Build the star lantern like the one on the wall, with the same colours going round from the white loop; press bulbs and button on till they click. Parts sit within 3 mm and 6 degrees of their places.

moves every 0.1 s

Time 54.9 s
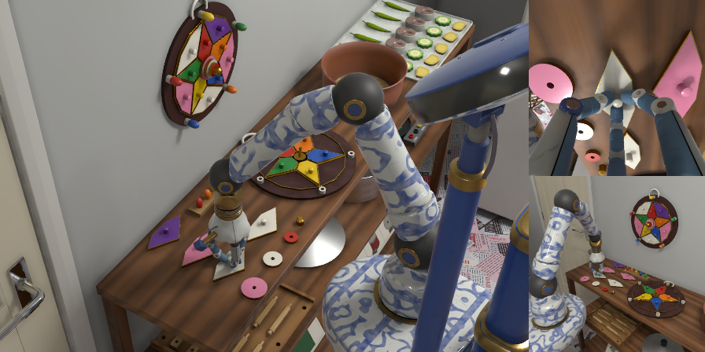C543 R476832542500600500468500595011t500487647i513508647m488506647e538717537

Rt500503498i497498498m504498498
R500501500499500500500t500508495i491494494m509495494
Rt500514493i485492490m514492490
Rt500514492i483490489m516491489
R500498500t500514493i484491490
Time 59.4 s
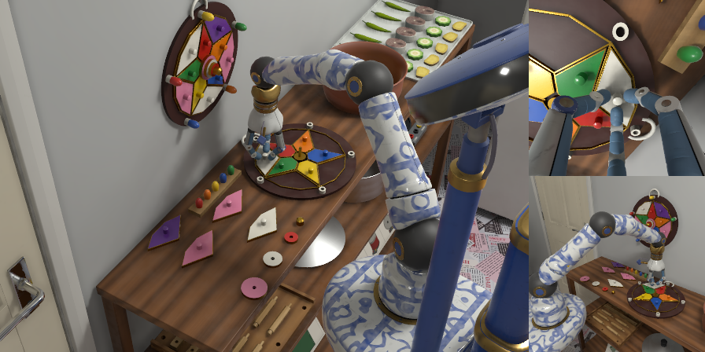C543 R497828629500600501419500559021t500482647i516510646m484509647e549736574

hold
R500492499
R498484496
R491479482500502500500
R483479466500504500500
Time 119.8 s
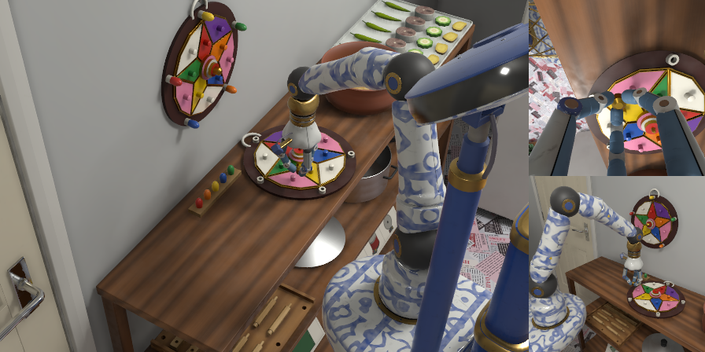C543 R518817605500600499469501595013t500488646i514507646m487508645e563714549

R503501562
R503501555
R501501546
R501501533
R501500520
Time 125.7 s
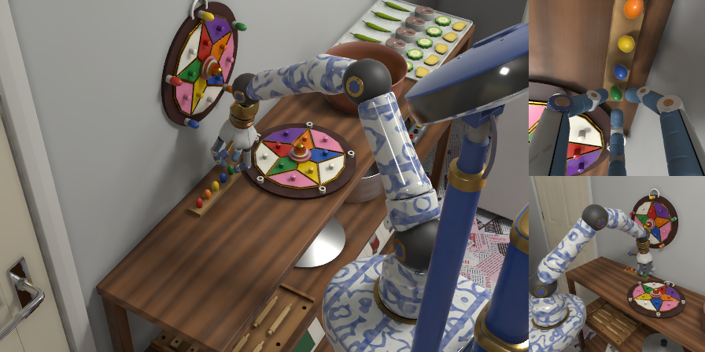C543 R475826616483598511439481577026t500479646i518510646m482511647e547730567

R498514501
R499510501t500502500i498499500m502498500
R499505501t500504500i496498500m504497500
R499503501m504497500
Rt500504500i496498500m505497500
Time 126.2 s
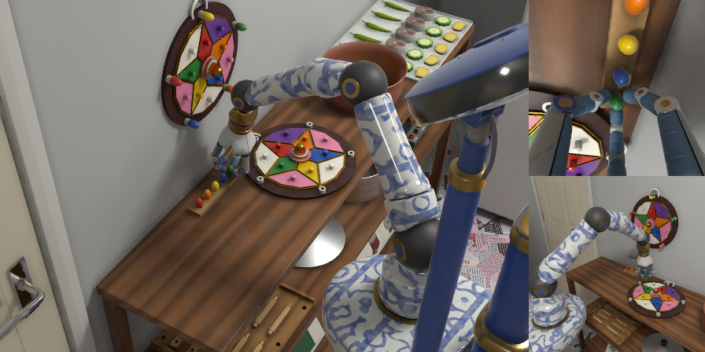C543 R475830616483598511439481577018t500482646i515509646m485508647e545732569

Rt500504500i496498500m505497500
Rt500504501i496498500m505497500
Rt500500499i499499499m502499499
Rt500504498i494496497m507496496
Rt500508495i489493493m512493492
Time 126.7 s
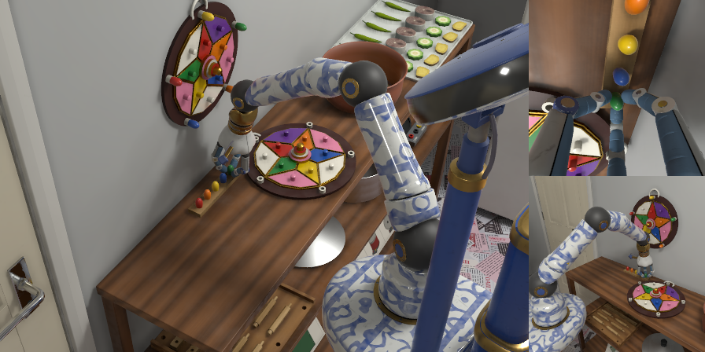C543 R475831616483598511439481577014t500484646i513507647m488507647e545732569

R500499499t500510495i486492492m514492491
R500493499t500510495m513493492
R501485501i487494493
R505472505
R512463511
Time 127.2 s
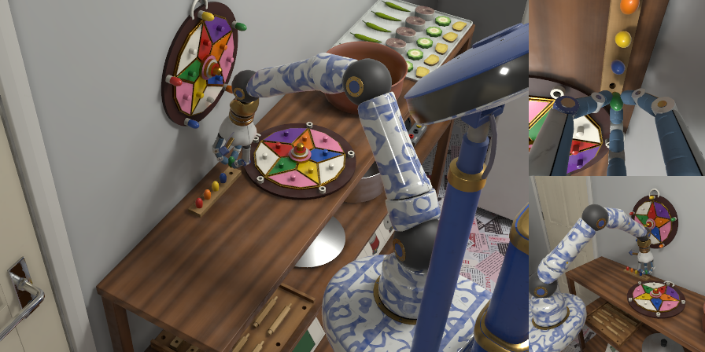C543 R476822618482598511439480577012t500485646i512507646m488506646e547730567

R526466524499500499500
R538476535
R546488542498500498500
R547496543
R547500544499500498500e520513520
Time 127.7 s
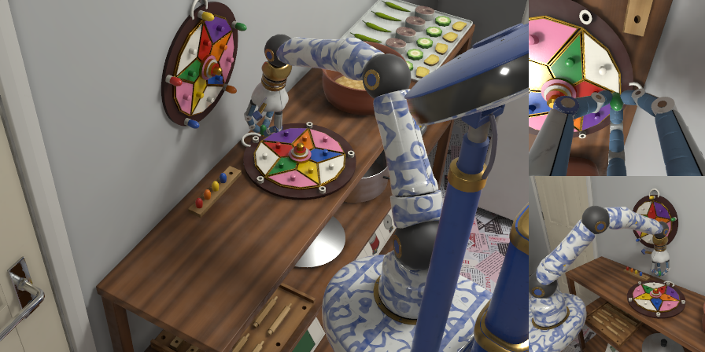C543 R498813637485598509439484577012t500485646i512507646m488506646e557730571

R548500544499500498500
R548504543499500497500
R546510542
R540516537500500498500
R534519531
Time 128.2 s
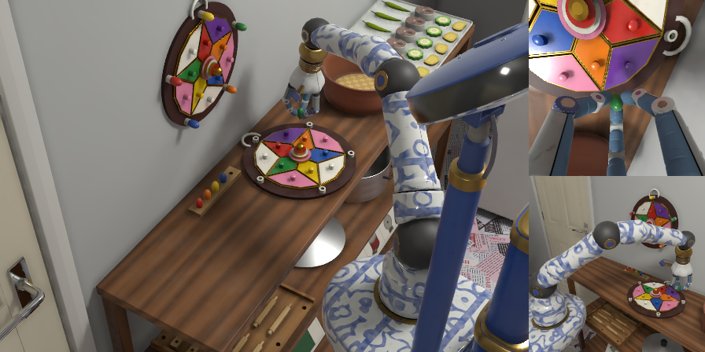C543 R522818659489599506438488578012t500485646i512507646m488506646e565740582

R523516520500500499500
R513512511
R505506505
hold
Ri488493493m512493493
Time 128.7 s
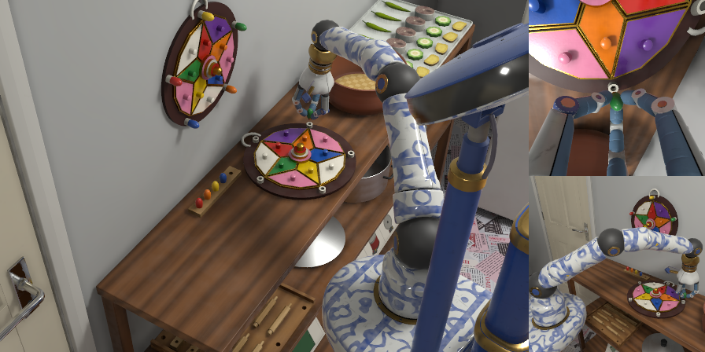C543 R527822664489599506438488578012t500485646i512507646m488506646e567746586

hold
R500501499
R500506499501500500500
R501510500501500501500
R501510500
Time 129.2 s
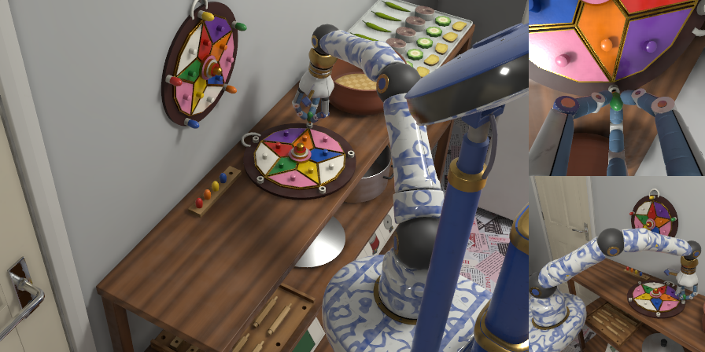C543 R527825663488599507438487577012t500485646i512507646m488506646e567746586

R500507500
R500505500
R500504500
hold
hold
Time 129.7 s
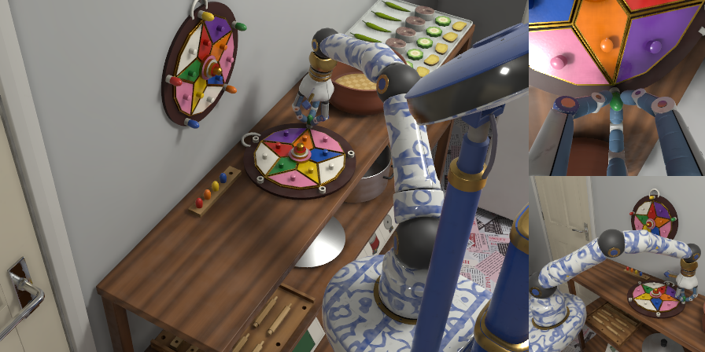C543 R527827663488599507438487577012t500485646i512507646m488506646e567747587

hold
R500502500t500513494i485491491m516491490
R500505500t500522487i474485481m527485480
R500508499t500528481i467481471m534481470
R500509499i467480471
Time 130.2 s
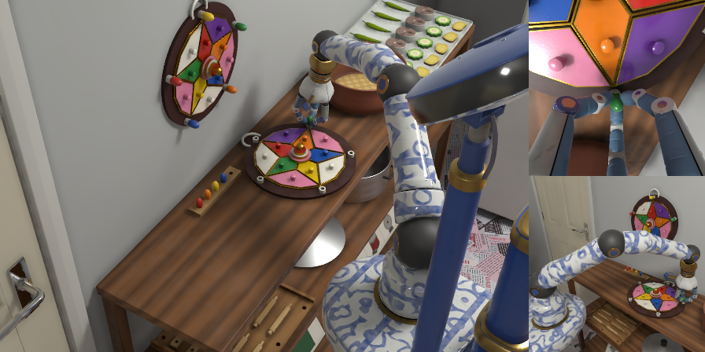C543 R527829663488599508438487577010t500487645i512507645m489507645e567747587

R500511500500500500500m534480470
R500514500t500526483
Ri467480471m534480470
hold
R500507500
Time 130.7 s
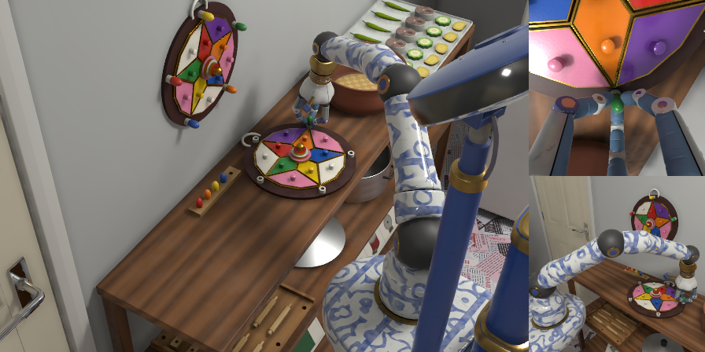C543 R528829663488599509438486577010t500487644i512507645m489507645e567747587

R500501500
R499498500
R500496500
R500496500
hold
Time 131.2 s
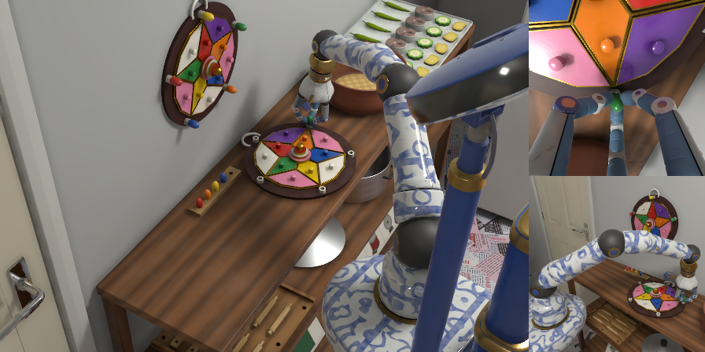C543 R527828663488599507438487577010t500486645i512507645m489506645e567747587

hold
hold
R500500500t500514492i481489488m519489487
R500501500t500501500i499500500m501500500
Rt500499500i501500500m499500500
R500499499t500499500i501501500m499501500
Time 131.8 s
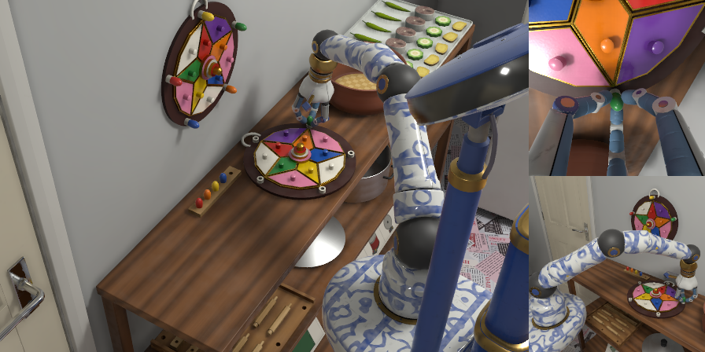C543 R527828663488599508438487577014t500484646i513508646m487507646e567747587

R500492500t500499499i501501499m499501499
R498483498t500501499i499499499m502499499
R490475489t500498499i502501499m499501499
R480473479t500497500i503502500m496502500e498480486
R468480467500500501500t500496501i504502501m495503501
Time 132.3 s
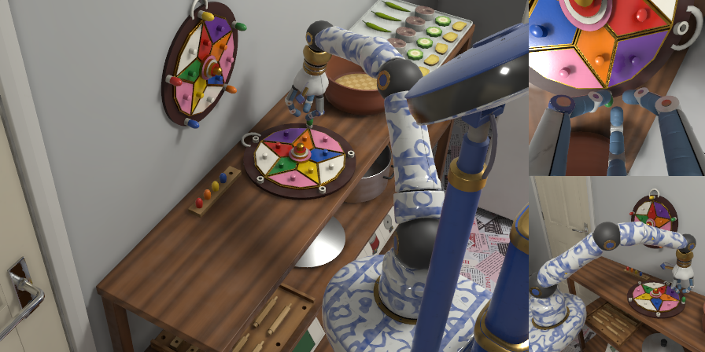C543 R521818657488599508438486577019t500482645i515509645m485508645e566741583

R459489458m495503501
R454495453501500502500t500498502i502501501
R454498453
R455499453500500502500t500499501i501501501
R454500453500500502500
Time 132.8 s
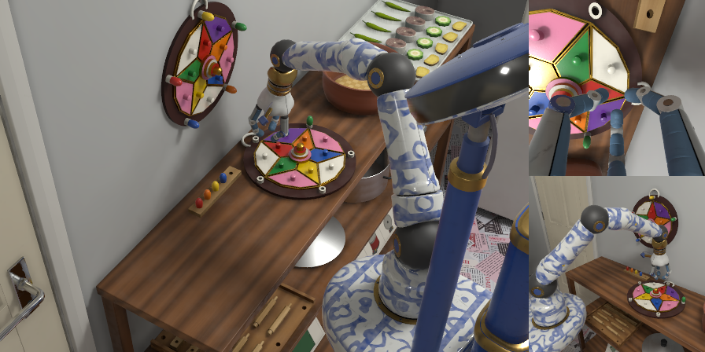C543 R497816632485598510439483577026t500479647i518510646m481511646e559729571

R454501453
R455501453500500502500
R459503458e484496487
R466504464500500501500e485499491
R475504475e488500493
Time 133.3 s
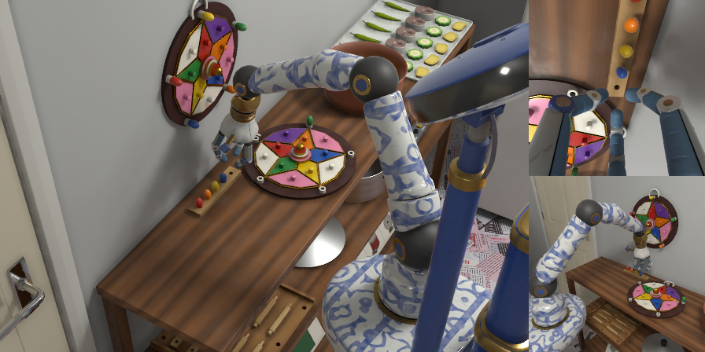C543 R475818610483598511439481577026t500479647i518511647m481511646e549725563

R484502484500500501500e492500496
R493501493e497500499
hold
hold
hold
hold
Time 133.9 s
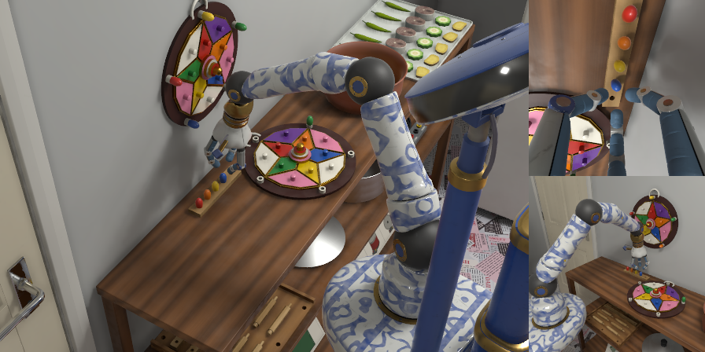C543 R472818607482598510439481577026t500479647i518511647m481511646e547725561

hold
hold
R501500500
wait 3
R498511502
R496522503
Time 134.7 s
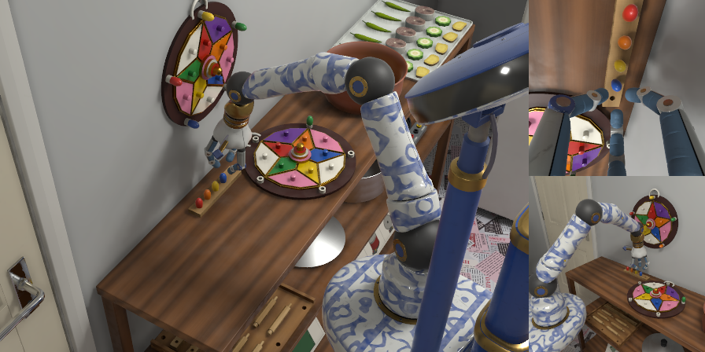C543 R472820608482598511439480577026t500479647i518511647m481511646e546726562

R495524503
R496520502
R497514501
R498509501t500503500i497498500m502499500
R500505500t500505500i495497500m504498500
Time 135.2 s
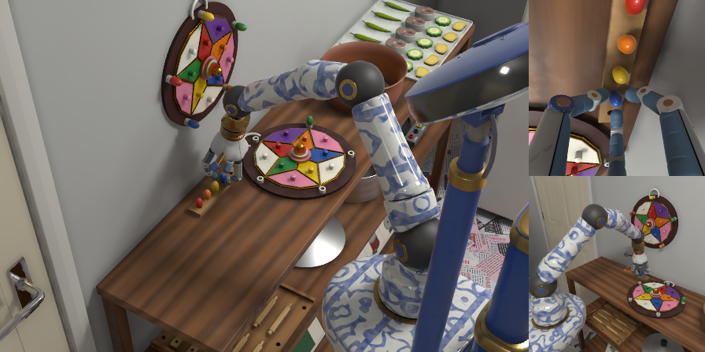C543 R470830609482598510439481577026t500479647i518511647m482511646e543730565

R500503500t500505500
Rt500505500i495497500m504498500
Rt500505500i495497500m504498500
Rt500501500i499499499m504498500
Rt500499499m504497500
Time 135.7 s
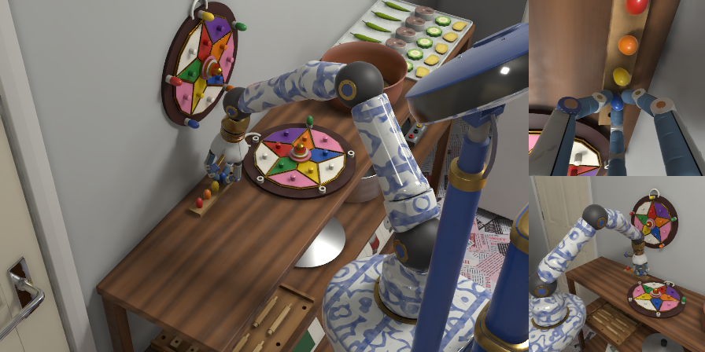C543 R470830609482598510439481577015t500485647i513508648m486508647e543731566

Rt500505497i493496496m504497497
Rt500510496i488493494m508495495
R500499500
R500492500m509495495
R501483500i490493495
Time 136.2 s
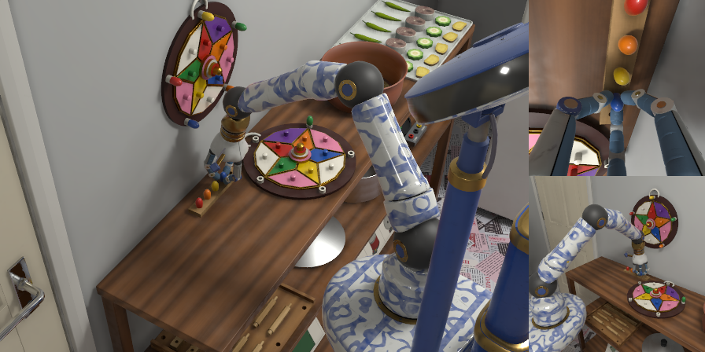C543 R470829609482598510439481577013t500486647i512508646m487507646e543730565

R510470499
R522461497500500499500
R541467493499500498500
R558478491498500498500t500510495i488492493m511494494
R567489491498500498500t500511494i487491492m513493493
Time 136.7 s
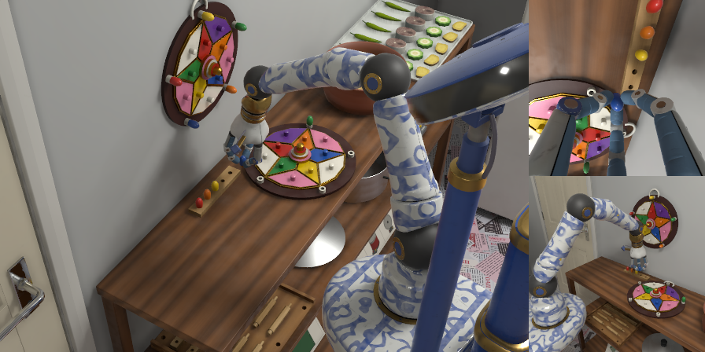C543 R486814607483598510439482577013t500486647i512508647m487507646e556719556

R569497490498500497500t500512494i486490492
R569503490498500497500
R568508490498500497500
R561514491498500497500
R552519492498501497500
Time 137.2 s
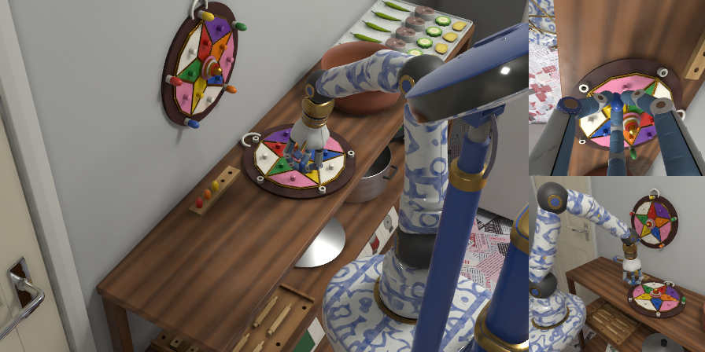C543 R522816601487599508438486577012t500487646i512507647m487508646e570710541

R537518494
R521513497
R509507499t500509496i489491494m511494494
Rt500508496i491492495m509495495
hold
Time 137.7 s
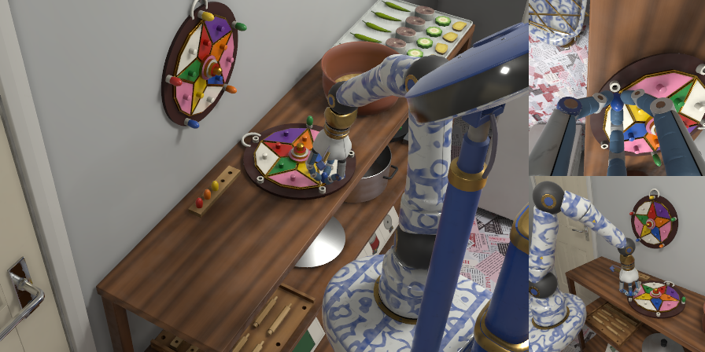C543 R533822600489599507439488578012t500486647i512507647m487508646e572710540

R500500500
R500501500
R499506499
R498512499
R498511499e502504509
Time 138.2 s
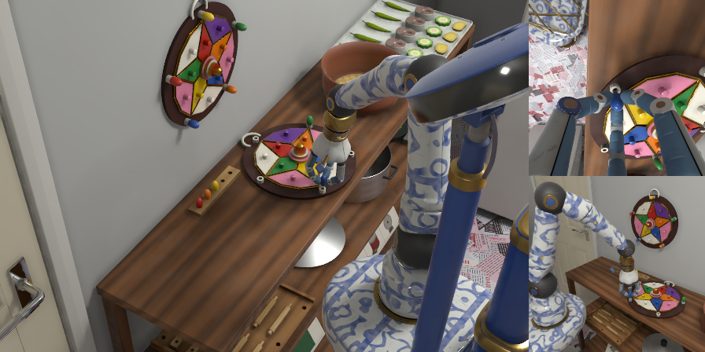C543 R532825599489599506439488578012t500486647i512507647m487507646e571710542

R499507500
R500505500
R500504500
hold
hold
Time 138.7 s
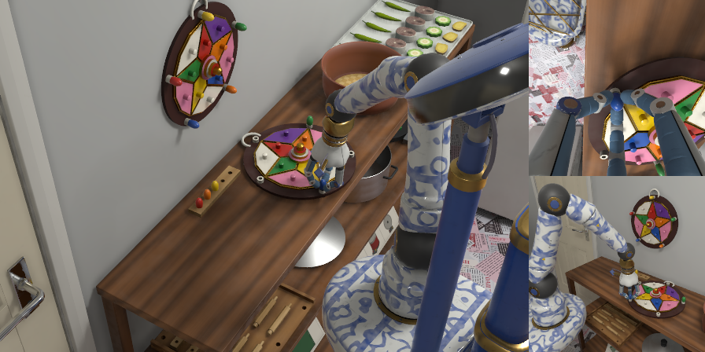C543 R532828599489599507439488578012t500486647i512507647m487507646e572711544

hold
R501503500t500514493i483489490m515491491
R501505500t500521488i475484482m524487483
R500507500t500523487i473483480m525485482
R500510500t500525485i470481476m528484478
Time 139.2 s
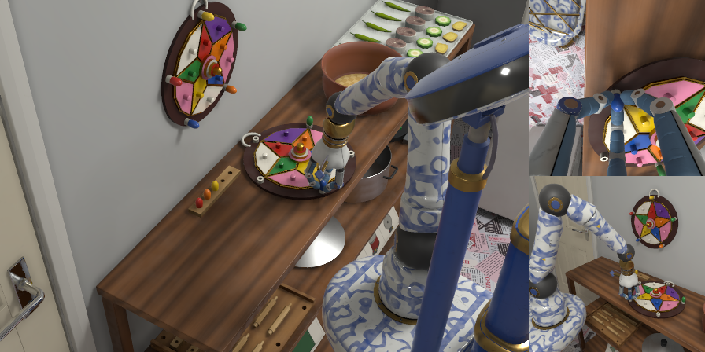C543 R532829599489599507439487578011t500487646i512507646m488508645e572712545

R500512500t500527482i467480472m530482475
R500514500t500529480i464479467m533480471
R500514500i464479468
R500512500
R500507500
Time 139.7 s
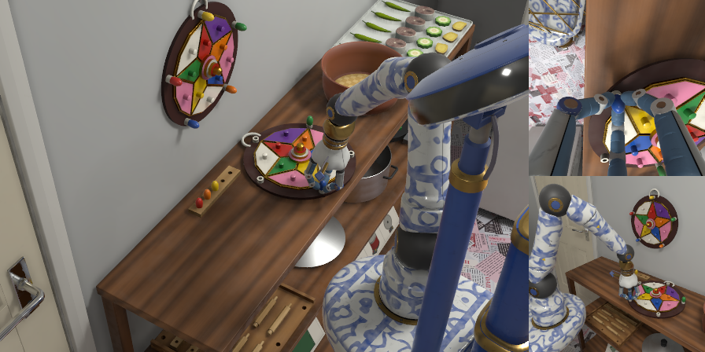C543 R532829599488599507439487578010t500489645i511508646m489508645e572712545

R500501500
R500498500
R500496500
Rt500526483i466480471m531481474
R500497500t500527482i466479470m532481473
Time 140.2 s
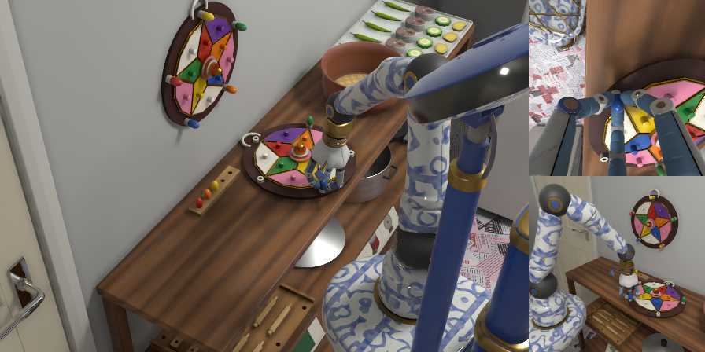C543 R532828599489599506439488578010t500488645i511507646m488508645e572712544

Rt500528481i464479468m533480471
R500498500
Rt500522487i471483478m527484480
R500500500t500508496i489493494m510494495
R500501500t500499500i501500500m500501500
R500501500t500499500i501501500m499501500
R500499500t500499499i501501499m499501499
R500492500t500499499i501501499m499501499
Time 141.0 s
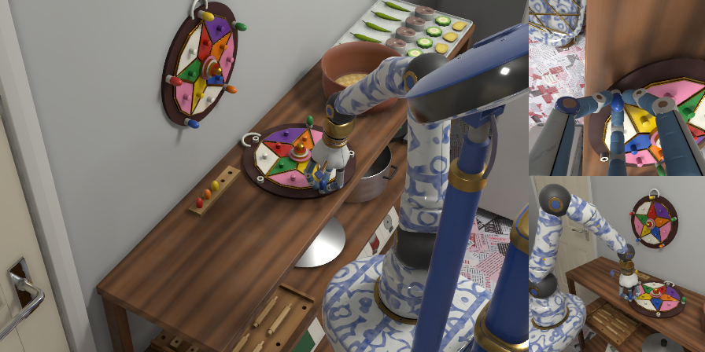C543 R532828599489599507439488578016t500485646i514509647m486509646e572712545

R498483500t500496500i504503500m496502500
R487475500501501500500t500494500i505502500m495502501
R472473500501502501500t500495501m497501501
R454480500501503503500m498500501
R442489500501504505500
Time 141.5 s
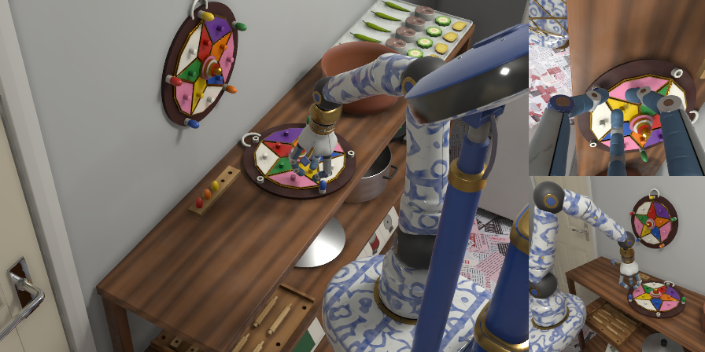C543 R521817599487599509441486580026t500479646i518511646m482511646e569710540

R436496500501505506500
R436499500502505507500
R434501500503506507500
R435503500503506507500
R442504500502504506500
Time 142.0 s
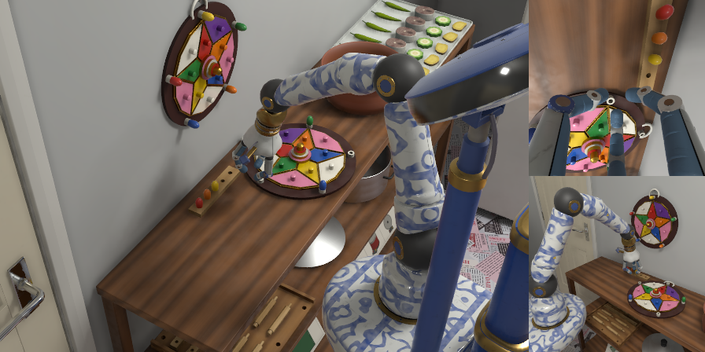C543 R486816599478597514452477584026t500479646i519511646m482511647e557716550

R451504500502503505500e476514515
R464504500
R479503500501501502500
R491502500
hold
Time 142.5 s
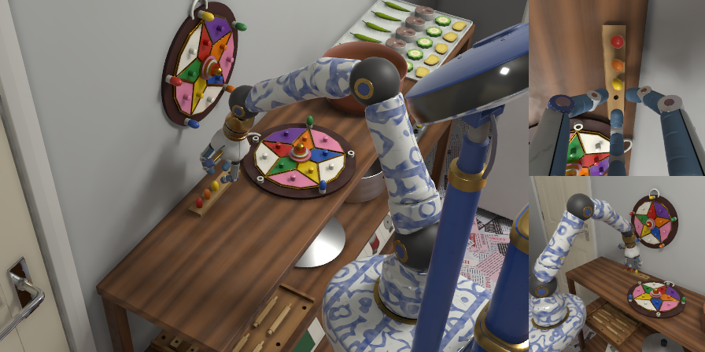C543 R469818599474595516455474586026t500479646i519511646m482511647e548721554

hold
R500499500
R499501501
R496511503
R494520505
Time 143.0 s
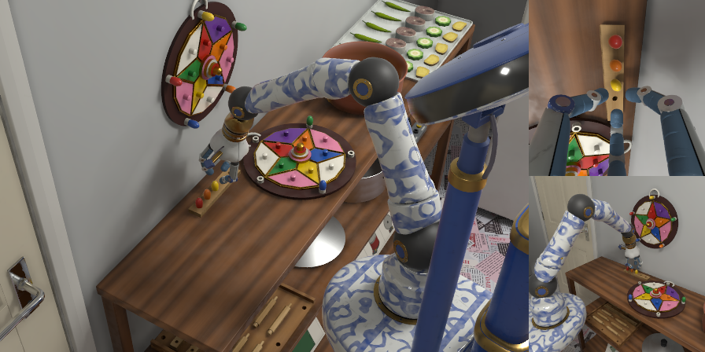C543 R468820600474595516456473586026t500479646i519511646m482511647e547722555

R493523504
R494519503
R496514502
R498509502t500503500i498499500m502499500
R499505501t500505500i496498500m504498500
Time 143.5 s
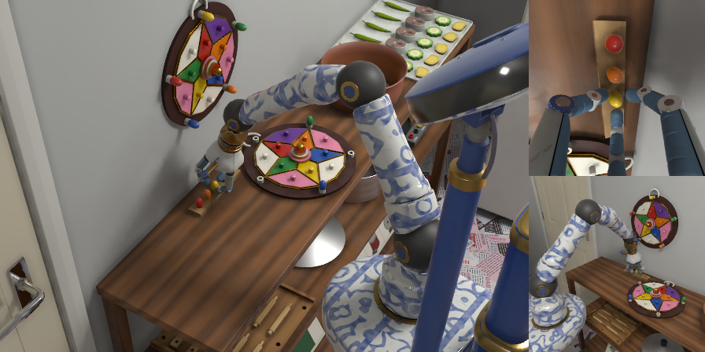C543 R465829602474595516456473586026t500479646i519511646m482510647e542726559

R500503501
Rt500505500i496498500m504498500
R500500500t500505500i496498500m504497500
Rt500499500i496498500m504497500
Rt500501499i499499499m501499499
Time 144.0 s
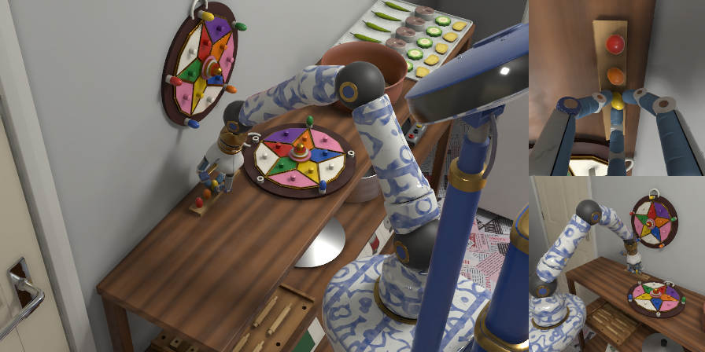C543 R465830602474595516456473585016t500485647i514509647m486508647e542726560

Rt500505497i494496496m506497496
Rt500510496i490494494m511495494
R500499500t500512495i487493493m514493493
R500493500i487493493m513493493
R501485500m512492493
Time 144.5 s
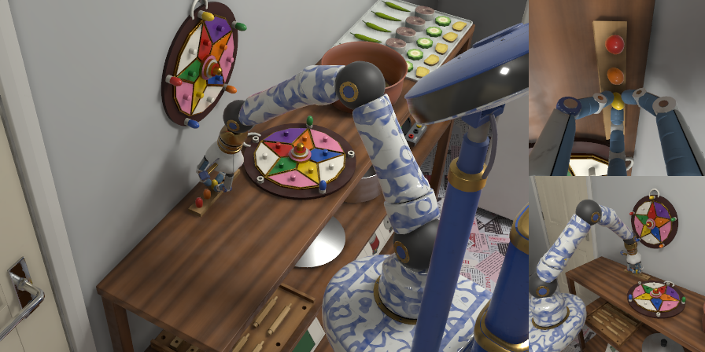C543 R465830602474595516455473585013t500487646i514508646m488508646e542726559

R508473501
R517465505
R529467520499494499500
R535475536498488498500
R535487549498483497500
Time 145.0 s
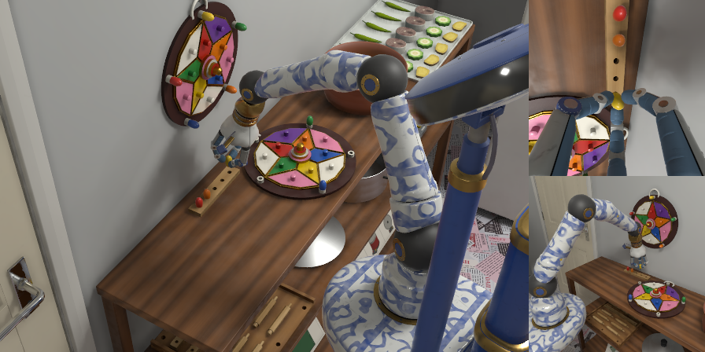C543 R476814610474596513448475582013t500487646i514508646m488507646e554721559

R532496554499480496500
R526504557499479496500e511532542
R521510558499479496500
R513516553500483497500
R506519544500488498500
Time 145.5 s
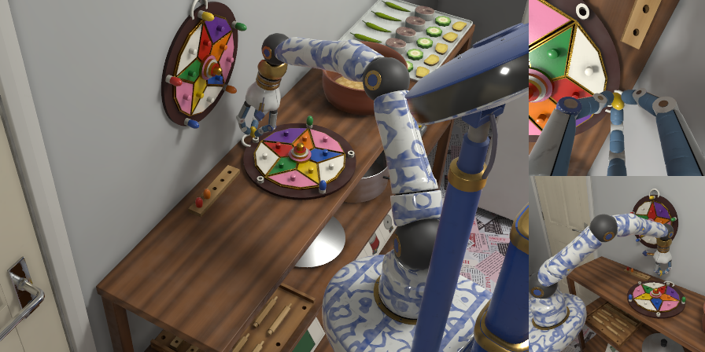C543 R490816639478597502421481558013t500487646i514508646m488507646e557739579

R502517531501493498500
R499512518501496499500
R498505507
hold
hold
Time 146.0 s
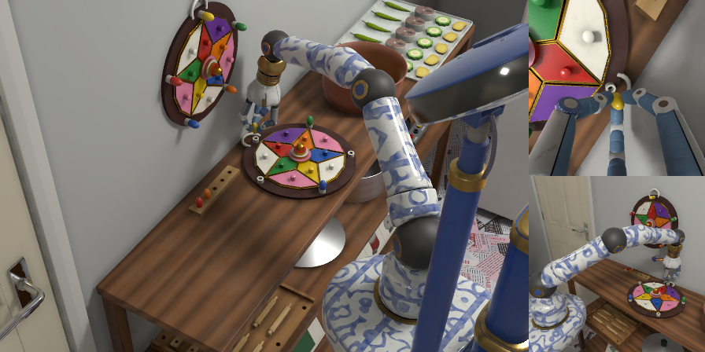C543 R490822648479598500416482552013t500487646i514508646m488507646e554749586

hold
hold
hold
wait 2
R502506500500500502500
R503512500499500504500
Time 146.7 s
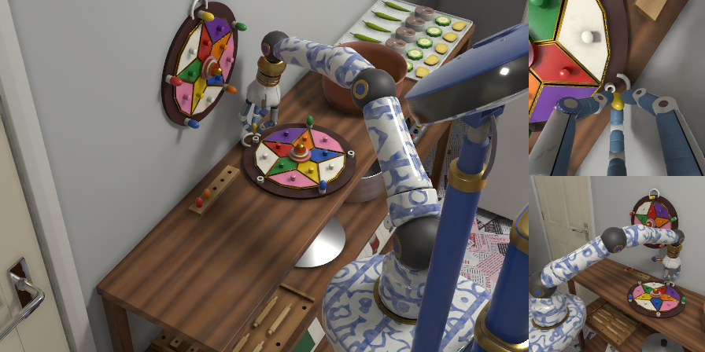C543 R490823648478598500417481552013t500487646i514508646m488507646e554749586

R503511500499500504500
R502507500
R501505500
R500504500
R500502500
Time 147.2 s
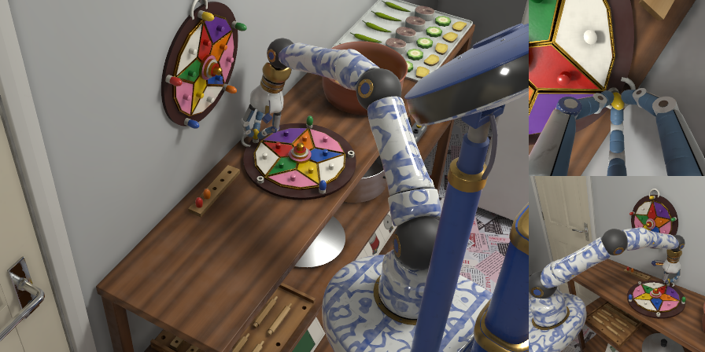C543 R491827648475597499417479552013t500487646i514508646m488507646e557749587

hold
hold
R500502500t500517490i478489486m521486485
R500505500t500526483i467483474m531481473
R500508500t500528481i465481471m534480470
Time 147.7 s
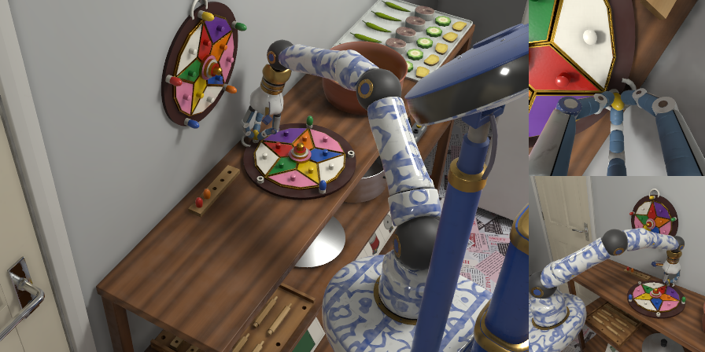C543 R491828648475597500417479552011t500488645i513508645m488507645e557750587

R500509500i466481471
R500512500
R500514500
R500514500499500499500i466480471
R499513501
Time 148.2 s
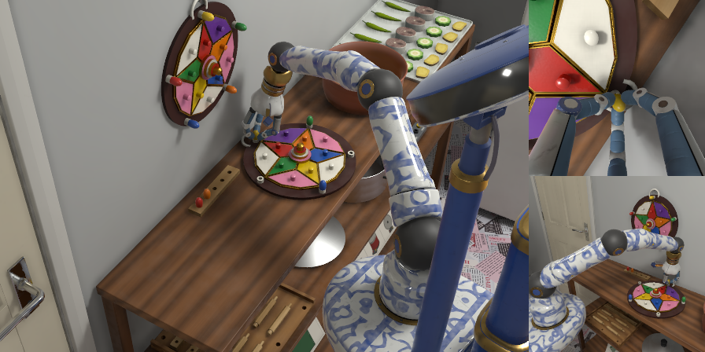C543 R491829648474597500418478552011t500489644i513508645m488508645e557750587

R499507501
R499501500
R499498500
R500496500
hold
